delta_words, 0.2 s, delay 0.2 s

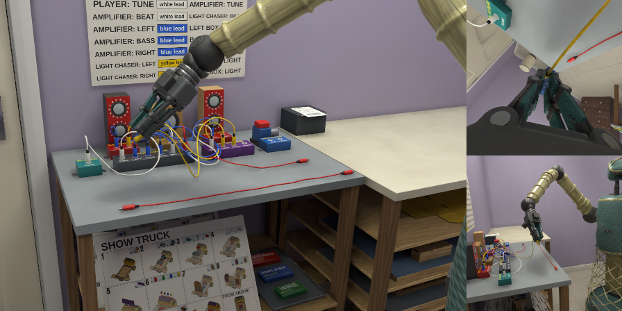R -201 333 1097, -62 69 -37, 67 21 -71, 11. Base. Camera 503, 1 34 94, 100 -3 0

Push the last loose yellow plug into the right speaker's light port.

R right 33 up 16 away 65 tipaway 14 ccw 10 tipright 5 close 11 B500500500
